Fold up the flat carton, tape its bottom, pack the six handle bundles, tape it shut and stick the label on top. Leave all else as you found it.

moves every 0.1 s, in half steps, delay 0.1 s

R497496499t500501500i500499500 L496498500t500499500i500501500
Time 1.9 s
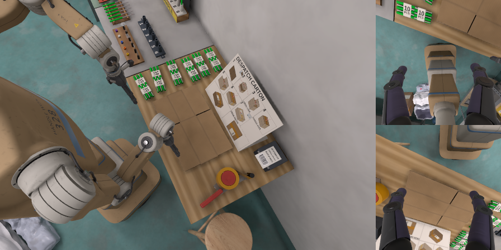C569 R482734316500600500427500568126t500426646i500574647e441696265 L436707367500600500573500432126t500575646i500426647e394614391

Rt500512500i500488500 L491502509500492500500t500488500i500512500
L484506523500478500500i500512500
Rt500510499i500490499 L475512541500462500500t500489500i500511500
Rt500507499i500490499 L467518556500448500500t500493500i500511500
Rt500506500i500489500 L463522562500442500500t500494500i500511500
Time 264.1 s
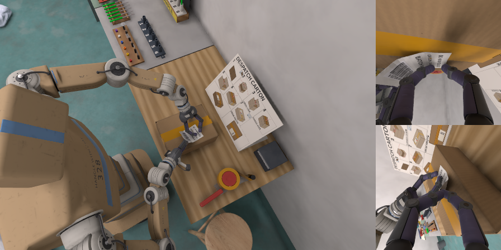C569 R505745321549547573474588460000t500504640i500510648e480723211 L520755337544573448577499564016t500517647i500484647e435681371

hold
Lt500506501
Lt500503501i500498501
R497494499 L493508499t500502500
R496492497 L490510498t500501500
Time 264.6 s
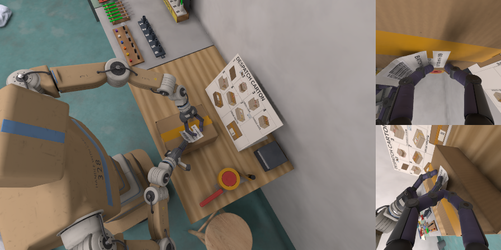C569 R505745321548547573474588460000t500504640i500510648e480723211 L520755337544573448577499564021t500521648i500483647e435681371

L490512498t500499500i500499501
Lt500498500i500499501
Lt500497500
Lt500496499
L492510497t500495499i500500501
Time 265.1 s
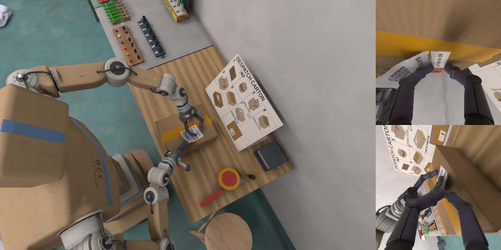C569 R505745320549547573474588460000t500504640i500510648e480723211 L520755337545573448577499564021t500521648i500483647e435681372

R496498500 L494510492t500494498
R494500501 L497510488t500494498
R494502501 L498508486
R494500501 L498508486t500497499i500499501
R495498503
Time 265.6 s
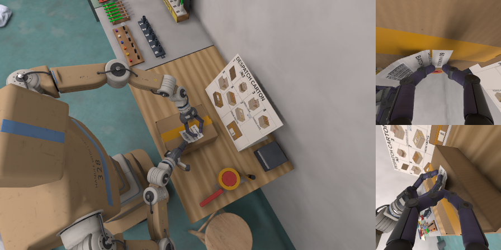C569 R505745320549548573474588460000t500504640i500510648e479723211 L520755336544573448577499564012t500515646i500486646e435681371

Li500497502
Rt500519486 L494506492499502503500
Li500496502
hold
Lt500498500i500495502
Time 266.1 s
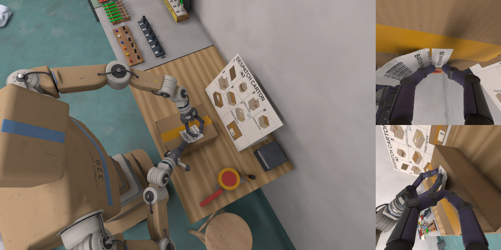C569 R505745320549548573474588460000t500504640i500510648e479723211 L520755335543573447577500564012t500515646i500487646e436681369

L491506495
L491504495
R497498499 L490504498i500494502
R496498502 Lt500499500
R495498507
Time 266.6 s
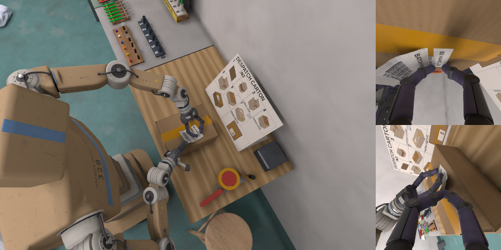C569 R505745321549547573474588460000t500504640i500510648e479723211 L521755335543573447577500563012t500515646i500486646e436681369

R494498510
R494498510 Li500494503
R495498507
R495498507 L492504497501500502500
Li500493502
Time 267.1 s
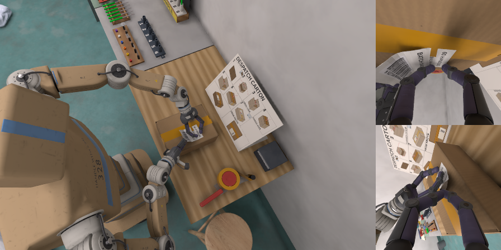C569 R504745322549547573474588460000t500504640i500510648e479724213 L520755335543573447577500563012t500515646i500486647e436681369

Lt500500499
R496498502
hold
R496500502
R493506499 Lt500501501
R491512495 Li500496502
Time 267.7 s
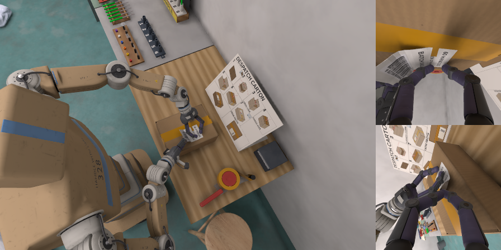C569 R504746323549548573474588460000t500504640i500510648e479724214 L520755335543573447577500563014t500515645i500484647e436681369

R491514495
R493510495 L490504498
R494506496 L486504498
L479504499i500496502
L476506501
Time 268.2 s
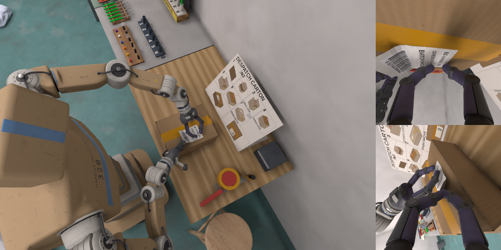C569 R503749322549547574474588460000t500504640i500510648e477725212 L520755335543573447577500564015t500516646i500484647e436681370

L478506500
L478506500
L475506499
L475506499t500499499i500495501
L478506500
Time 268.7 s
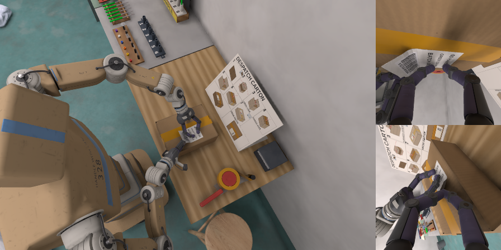C569 R502749322549547574474588460000t500504640i500510648e477725212 L516755335544573447577500564014t500517646i500486647e433681377

hold
L489508501t500499500
Li500493502
hold
L491510500
Li500493502
hold
Li500492502
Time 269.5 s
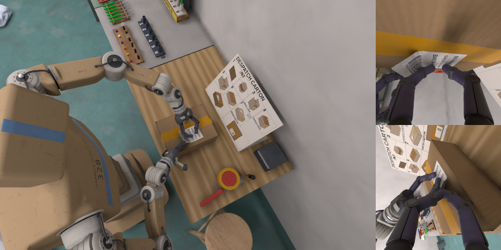C569 R502749322549547573474588460000t500504640i500510648e477725212 L514755335544573447577500564013t500515646i500486646e431681379

R499498498t500518487i500454462 Lt500499501
R499496498t500508495i500466477
Rt500491503i500489493 Li500492503
R499494498t500481506i500504498
Ri500506499 Lt500501500
R497492499
R496492497
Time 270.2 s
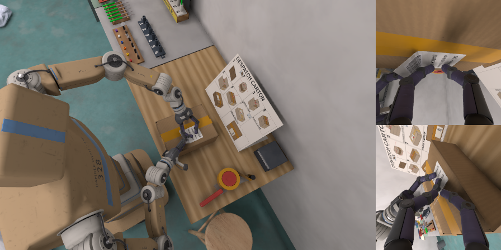C569 R503749322549547573474588460008t500489645i500513647e477725212 L514755335544573447577499564013t500515646i500485646e431681379

R495492494i500502499
R493492490 L491510500
R492494488i500498498
R491492486
R490492485i500494497
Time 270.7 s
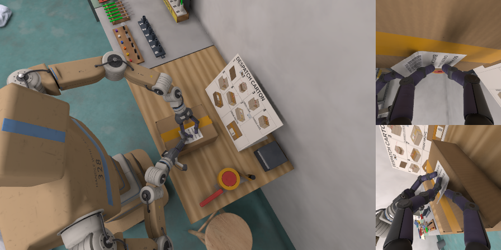C569 R502748321548547574474588460019t500485646i500520648e477725212 L514755335544573447577500563013t500515646i500485646e431681379

R490492485i500493497 Lt500501501
R490492485 Li500495502
R491494491i500498500
R490494494i500500501 Lt500502500
R492494493 Li500496502
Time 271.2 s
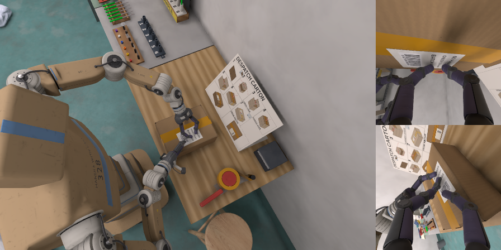C569 R500746318549547573474588460013t500485646i500514645e476725209 L514755334544573447577500563015t500515646i500483647e431681379

R491494491
R491494491
R491494491 Li500496502
R492494493 Li500497502
hold
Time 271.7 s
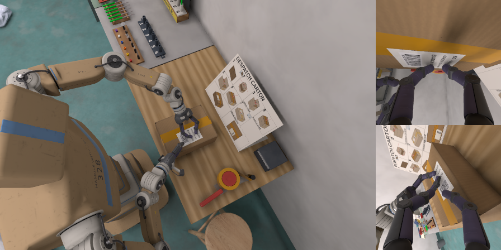C569 R499745315549547573474588460013t500485646i500515646e475725207 L514755334543573447577500563015t500516646i500484647e431681379

hold
R506486484502490499500 L493504503t500503501i500495502
R514472464502480499500 L493498503503498501500t500504501
R515468453500476500500 L489496501503490501500t500502500i500494501
R512468452500476500500 L482492500501480502500
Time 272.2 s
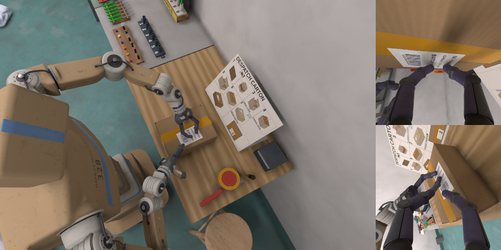C569 R500743312544546577477589459013t500485646i500515646e481719200 L514755335543573447577500564018t500518647i500483648e431681379

R511470453500474500500 L479488499500476500500t500499499
R512470452498474501500 L479486497500478500500i500500499
R514470451498474501500 L471490490500486500500t500499500i500503499
R515470453498474501500 L457494481
R515470453500474500500 L451496477i500503499
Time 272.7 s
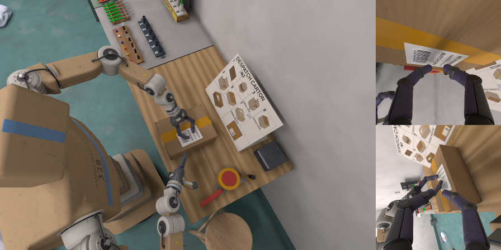C569 R504735299527547584487588455013t500485646i500515646e491697183 L510753334551574456565500576021t500518646i500480647e426682387

R513472458500478500500 L455500480
R508480474500486500500 L469516486
R502490490 L483528493
L493522499
hold
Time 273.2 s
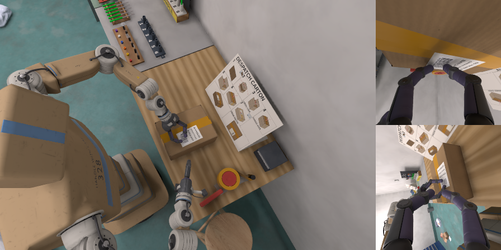C569 R507730291513547587494588454013t500485646i500515646e491685175 L501755329552573456564500576017t500517646i500483646e421685391

L494516501501500502500
L494512501t500501501
L494498501i500500501
L494480501
L491464500
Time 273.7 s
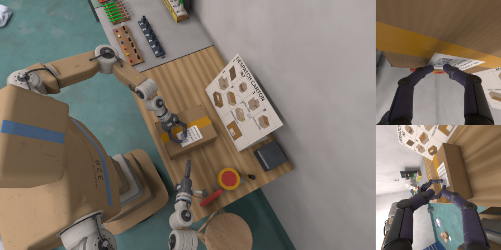C569 R507730291513547587494588454013t500485646i500515646e491685175 L501755329553573456564500577018t500518646i500483646e421685391

L490456498
L488458494
L489460496
L493474499
hold
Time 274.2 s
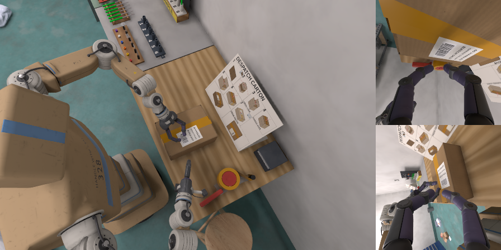C569 R507730291513547587494588454013t500485646i500515646e491685175 L499745328552573456564500577019t500518647i500483647e421680393

hold
hold
Rt500494500i500506500 L485490520501500502500t500505500i500495500
Rt500482500i500518500 L470480543502498504500t500516500i500483500e475474532
Rt500478500i500522500 L457472567504496505500t500524500i500475500
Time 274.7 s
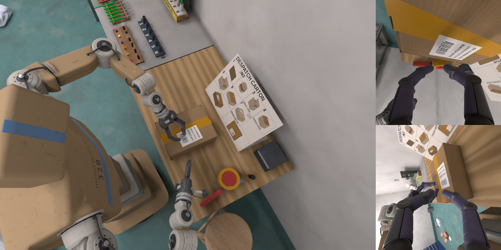C569 R507730291513547587494588454016t500484646i500516646e491685175 L498744330552574457564500577021t500519647i500482647e420679395

L448468581504496505500t500519499
L445464589505496506500i500488499
Ri500504500 L445464589503496507500
L445464589503496507500t500501500
L445466589505496506500
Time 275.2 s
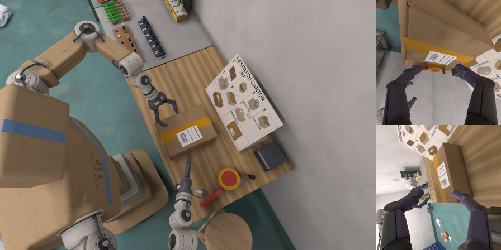C569 R507730291513547587494588454059t500462646i500537647e491685175 L485736350550578461561500579068t500543646i500458647e405670407

L448466585505496506500
L451468579503496507500
L461474561503498505500e459474516
L474484539502498504500
L487490519
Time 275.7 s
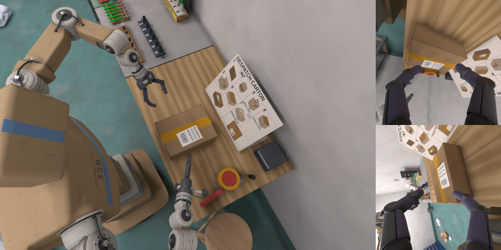C569 R507730291513547587494588454060t500462646i500538647e491685175 L472728371547581466558500581069t500543646i500457646e388663415

L494496505501500502500
hold
L499498498
hold
hold
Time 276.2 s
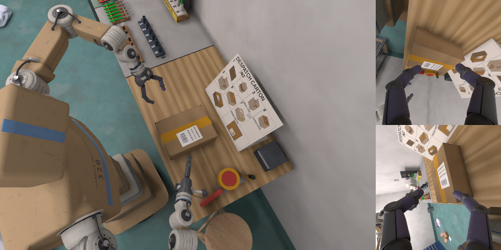C569 R507730291513547587494588454060t500462646i500538647e491685175 L471727374546582467558501582069t500543646i500457646e387662415

hold
hold
hold
hold
hold
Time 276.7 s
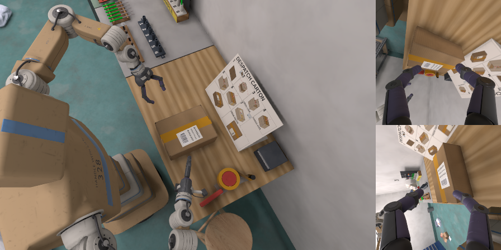C569 R507730291513547587494588454060t500462646i500538647e491685175 L471727374546582467558501582069t500543646i500457646e387662415

hold
hold
hold
hold
hold
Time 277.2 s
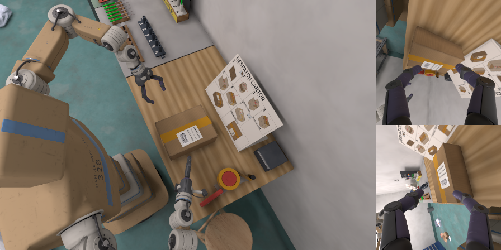C569 R507730291513547587494588454060t500462646i500538647e491685175 L471727374546582467558501582069t500543646i500457646e387662415

done
